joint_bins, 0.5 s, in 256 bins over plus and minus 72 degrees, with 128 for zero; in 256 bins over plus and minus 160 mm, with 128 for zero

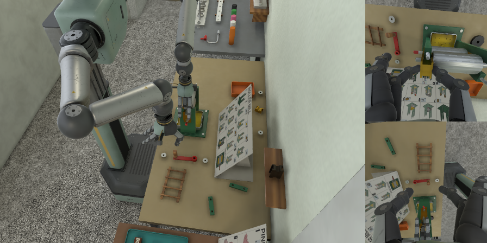R joints 93 75 -103 124 -82 -5 -41, 392 -370 321, 0 0 -100, -100 0 0, 54, tips 0 -37 145, 23 100 131, 0 35 146, -23 102 129. L joints 92 -4 -115 92 -64 0 96, 428 -82 246, 1 -2 -100, 0 100 -2, 19, tips 0 20 144, 23 -78 145, 0 -17 146, -23 -87 141. Torso joints 919. Base. Camera 595 -995 1277, -13 61 -78, 99 15 -5

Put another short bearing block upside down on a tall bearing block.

128 128 128 128 128 128 128 110 128 128 128 128 128 128 128 128 128 128 128 128 127 128 127 127 128 128 128 9 128 133 130 128 128 128 128 121 131 128 128 128 128 128 128 128
